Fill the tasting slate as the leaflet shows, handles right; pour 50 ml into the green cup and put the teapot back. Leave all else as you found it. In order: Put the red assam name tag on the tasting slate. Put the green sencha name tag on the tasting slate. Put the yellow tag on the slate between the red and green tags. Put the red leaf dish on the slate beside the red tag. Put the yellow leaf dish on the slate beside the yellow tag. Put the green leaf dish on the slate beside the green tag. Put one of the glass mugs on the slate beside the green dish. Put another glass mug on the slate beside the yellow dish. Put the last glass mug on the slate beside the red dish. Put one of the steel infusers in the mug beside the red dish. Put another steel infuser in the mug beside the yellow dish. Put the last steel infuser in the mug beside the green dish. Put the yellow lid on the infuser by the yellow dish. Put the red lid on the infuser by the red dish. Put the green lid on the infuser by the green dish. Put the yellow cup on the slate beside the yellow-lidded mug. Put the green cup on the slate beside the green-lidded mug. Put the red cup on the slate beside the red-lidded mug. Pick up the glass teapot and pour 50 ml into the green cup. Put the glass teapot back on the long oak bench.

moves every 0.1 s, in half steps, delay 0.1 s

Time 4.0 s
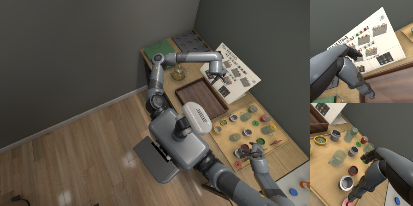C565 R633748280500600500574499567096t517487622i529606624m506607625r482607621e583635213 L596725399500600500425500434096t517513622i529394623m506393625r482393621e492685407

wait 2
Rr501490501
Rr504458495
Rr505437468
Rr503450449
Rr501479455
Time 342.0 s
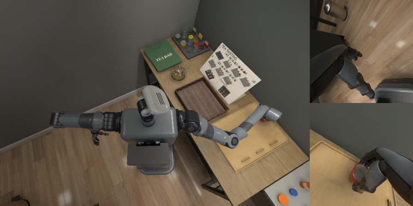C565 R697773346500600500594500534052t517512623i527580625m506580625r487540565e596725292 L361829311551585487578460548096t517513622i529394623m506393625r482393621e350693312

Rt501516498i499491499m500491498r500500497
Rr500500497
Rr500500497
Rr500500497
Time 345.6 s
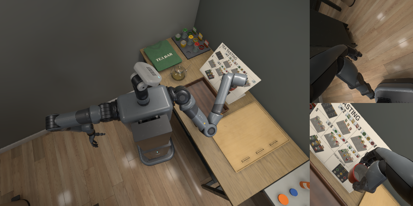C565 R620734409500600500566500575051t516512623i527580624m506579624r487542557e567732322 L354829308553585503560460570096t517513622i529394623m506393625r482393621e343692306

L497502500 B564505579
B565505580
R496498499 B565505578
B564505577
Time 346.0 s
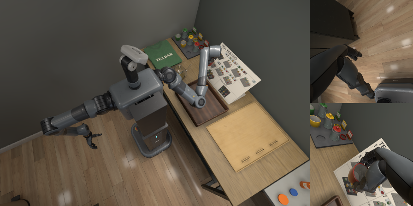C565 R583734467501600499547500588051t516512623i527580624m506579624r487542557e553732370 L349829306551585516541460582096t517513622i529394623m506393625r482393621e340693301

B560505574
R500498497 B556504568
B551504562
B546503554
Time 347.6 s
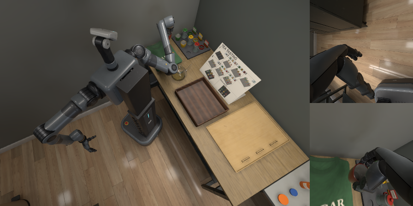C565 R509734531501600500514500599051t516512623i527580624m506579624r487542557e513732429 L343829300542585532511460591096t517513622i529394623m506393625r482393621e336693292

hold
hold
R514506497500498500500 B500500500
R534516493500494500500
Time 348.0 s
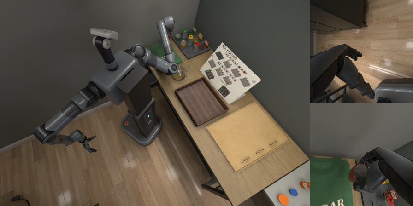C565 R510734531501600500513500599051t516512623i527580624m506579624r487542557e513732429 L343829300542585532511460591096t517513622i529394623m506393625r482393621e336693292

R557526487500488500500
R574532482500486500500
R586538480500484500500
R594542479500482500500
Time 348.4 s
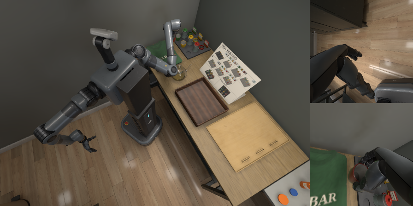C565 R525741528501600500503500600051t516512623i527580624m506579624r487542557e513732424 L344829300542585532511460591096t517513622i529394623m506393625r482393621e336693292

R596544479500480500500
R598544478500482500500
R598544478500482500500e498506520
R594544479499482498500e499508530
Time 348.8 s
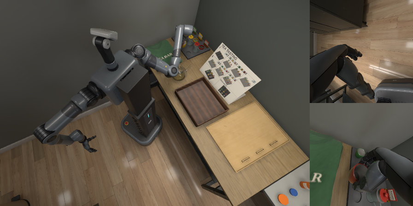C565 R546751523501600500489500599051t516512623i527580624m506579624r487542557e513731424 L343829300542585532511460591096t517513622i529394623m506393625r482393621e336693292

R585546482501482497500
R573544484499486498500
R549544488500490500500
R527546493
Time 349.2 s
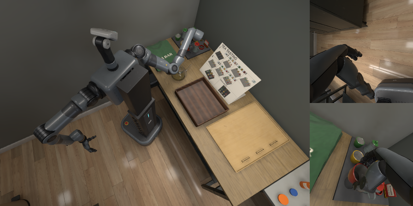C565 R561761520501600500478500598051t516512623i527580624m506579624r487542557e515729429 L344829300542585532511460591096t517513622i529394623m506393625r482393621e336693292

R511542496499498498500t502516498r500501499
R502534499
R500520500
hold
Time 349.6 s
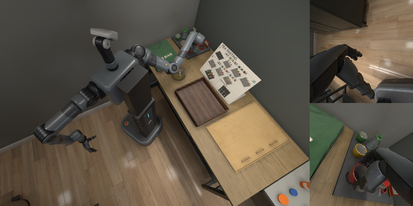C565 R563768520501600500477500597051t517512623i527580624m506579624r486543556e514731430 L343829300542585532511460591096t517513622i529394623m506393625r482393621e336693292

hold
hold
R496508501502500499500
R494514502504500499500
R496516501
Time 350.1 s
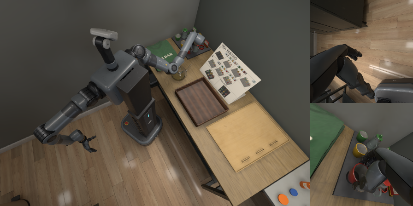C565 R563770520502600501478500597051t517512623i527580624m506579624r486543556e513732429 L343829300542585532511460591096t517513622i529394623m506393625r482393621e336693292

R501512502
R500512500
R500512500
R500508500
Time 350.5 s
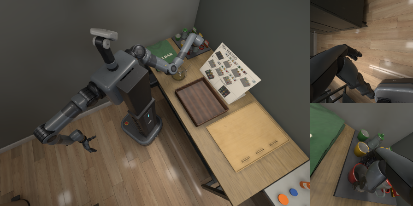C565 R563772520502600502478499597051t517512623i527580624m506579624r486543556e513733429 L343829300542585532511460591096t517513622i529394623m506393625r482393621e336693292

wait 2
Rt501508500i500496500m500496500
Rt500499500i500499500m500499500
Ri500501500m500501500
Rt500499500i500502500m500502500
Rt500499500i500502500m500502500
R500498500t500498500i500503500m500503500
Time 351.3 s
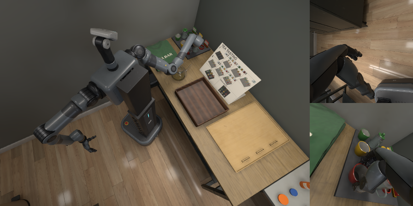C565 R563773520502600502478499597055t517510623i527582624m506582625r486543556e513733429 L343829300542585532511460591096t517513622i529394623m506393625r482393621e336693292

R500484500t500493500i501508500m500508500r500499504
R500470500m500508500r500499505
R500464500r500499505
R500468500r500499505
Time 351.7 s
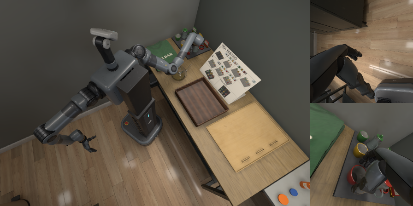C565 R562768520502600502478499597069t517504623i527590624m506590625r487542561e514731429 L343829300542585532511460591096t517513622i529394623m506393625r482393621e336693292

R500480500r500499505
Rr500499504
hold
hold
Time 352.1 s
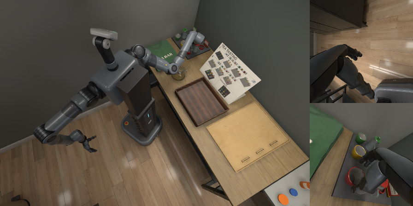C565 R563765520502600502478499597071t517503623i528590624m506590625r487540566e514730429 L343829300542585532511460591096t517513622i529394623m506393625r482393621e336693292

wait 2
R500494500 L500494500
R501486502e499488503 L500486500e500486500
R501474502e499474503 L500474500e500474500
R500466500e498464501 L500466500e500466500
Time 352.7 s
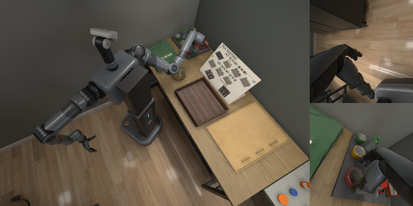C565 R563763520502600502478499597071t517503623i528590624m506590625r487540566e514728429 L343827300542585532511460591096t517513622i529394623m506393625r482393621e336689292

R499458498e499460498 L500458500e500458500
R500448500e502456499 L500448500e502448499
R500452500e502458499 L500452500e502452499
R500458500e500460500 L500458500e500460500
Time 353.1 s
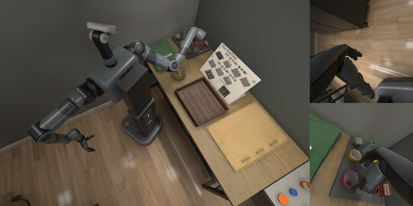C565 R563753520502600502478499597071t517503623i528590624m506590625r487540566e514719429 L343817300542585532511460591096t517513622i529394623m506393625r482393621e337679292

R500462500e500460500 L500462500e500462500
R500458500e500460500 L500460500e500460500
R500460500e500460500 L500460500e500460500
R500460500e500460500 L500458500e500458500
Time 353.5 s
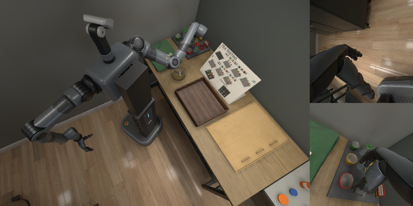C565 R563744520502600502478499597071t517503623i528590624m506590625r487540566e514710429 L344808300542585532511460591096t517513622i529394623m506393625r482393621e337671292

R500462500e500460500 L500460500e500460500
R500462500e500460500 L500462500e500462500
R500460500e500460500 L500460500e500460500
R500460500e500460500 L500460500e500462500
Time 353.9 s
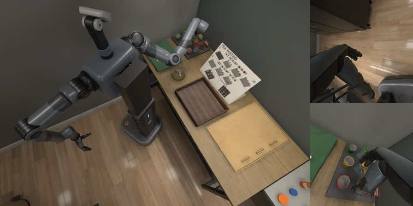C565 R563736520502600502478499597071t517503623i528590624m506590625r487540566e514701429 L344800300542585532511460591096t517513622i529394623m506393625r482393621e337662292

R500462500e500460500 L500462500e500464500
R500462500e500460500 L500462500e500462500
R500460500e500460500 L500460500e500460500
R500458500e500460500 L500460500e500460500
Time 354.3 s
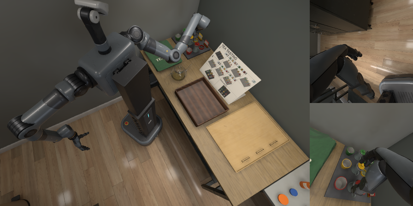C565 R563728520502600502478499597071t517503623i528590624m506590625r487540566e514693429 L344791300542585532511460591096t517513622i529394623m506393625r482393621e337654292

R500460500e498460501 L500462500e498462501
R500460500e498458501 L500460500e498460501
R500456500e500456500 L498456501e500456500
R500456500e500458500 L500456500e500456500
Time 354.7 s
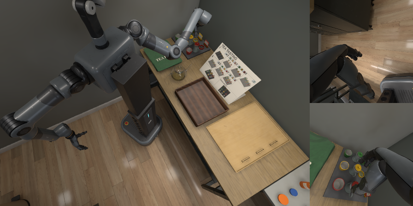C565 R563719520502600502478499597071t517503623i528590624m506590625r487540566e514684429 L343782300542585532511460591096t517513622i529394623m506393625r482393621e336645292

R500460500e500460500 L500460500e500460500
R500470500e497462499 L500470500e498470501
R500482500e497472499 L500480500e499480503
R500492500
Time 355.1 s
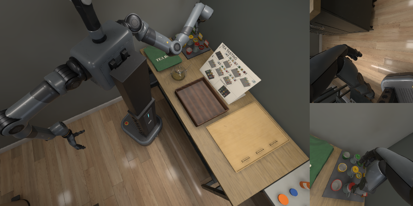C565 R563711520502600502478499597071t517503623i528590624m506590625r487540566e514676429 L343775300542585532511460591096t517513622i529394623m506393625r482393621e336638292

hold
hold
hold
hold
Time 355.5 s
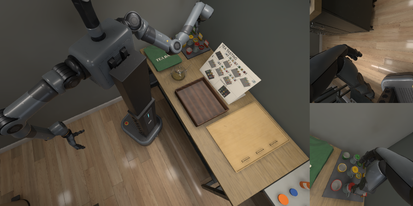C565 R563711520502600502478499597071t517503623i528590624m506590625r487540566e514676429 L343774300542585532511460591096t517513622i529394623m506393625r482393621e336638292

hold
Rt513506502i501508499m500503500r500500501
Rt541528497i502520496m500514500r500498513
Rt555554481i504540483m500535497r499522544
Rt540572462i504536480m500551483r495571548
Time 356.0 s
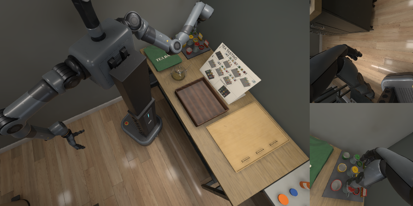C565 R563711520502600502478499597065t559529620i530613619m506608625r487540587e514676429 L343774300542585532511460591096t517513622i529394623m506393625r482393621e336638292

Rt500573455i503528479m500541481r491600515
Rt485548469i502514487m500524483r492580484
Ri501507492
Rt493505497i500496503m500500499r499509491
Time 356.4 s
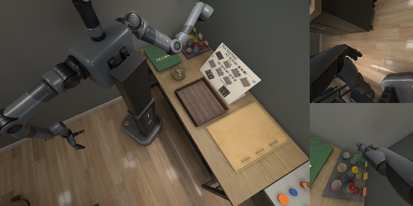C565 R563711520502600502478499597029t564600575i533641598m506651604r478642600e514676429 L343774300542585532511460591096t517513622i529394623m506393625r482393621e336638292

Rt500499501i497474514m500483511r501493505
Rt504496503i495453512m500457515r503470515
Rt505495504i495452501m500448506r505449510
Rt503496503i497470495m500458496r504453500
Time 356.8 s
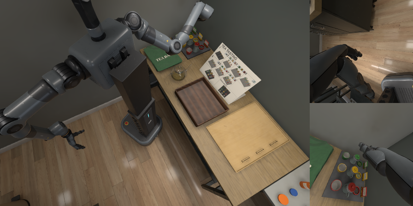C565 R563711520502600502478499597000t565598578i528595611m506608619r482610614e514676429 L343774300542585532511460591096t517513622i529394623m506393625r482393621e336638292

Rr503469492
Ri500495497m500492496
Rt501499500m500496497
R498500501
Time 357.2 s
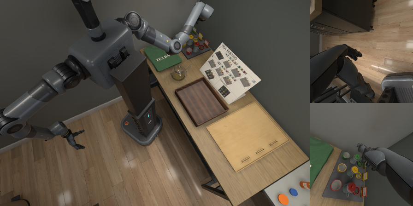C565 R563711520502600502478499597000t566595579i527581605m506586612r484580606e514676429 L343774300542585532511460591096t517513622i529394623m506393625r482393621e336638292

R483502506498496501500r500499500
R466506511494490500500
R441508520489482499500
R420510526485476499500
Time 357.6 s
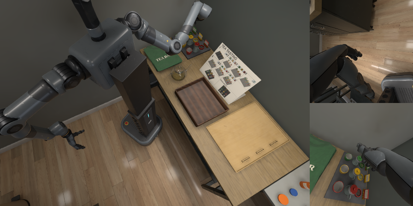C565 R556712522502600497470503595000t567595579i527581604m506585611r484579606e514676430 L343774300542585532511460591096t517513622i529394623m506393625r482393621e336638292

R404514530481472500500
R395516533479468501500
R392516531479468501500
R394518529479468501500
